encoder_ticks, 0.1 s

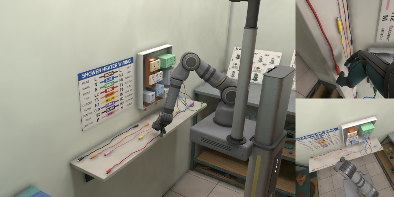R joints -31 46 11 119 89 -56 -71, 405 116 20, -1 -59 -81, 100 -2 0, 12, tips 14 22 91, 14 57 92, 5 36 62. Torso joints 589. Base. Camera -510 1363 835, 59 -72 -37, -77 -63 1
1690,2573,2171,3405,3061,1410,1246,12,14,22,91,14,57,92,5,36,62,589,0,0,2048

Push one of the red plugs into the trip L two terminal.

1686,2611,2159,3394,3021,1420,1277,12,14,22,91,14,57,92,5,36,63,589,0,0,2048
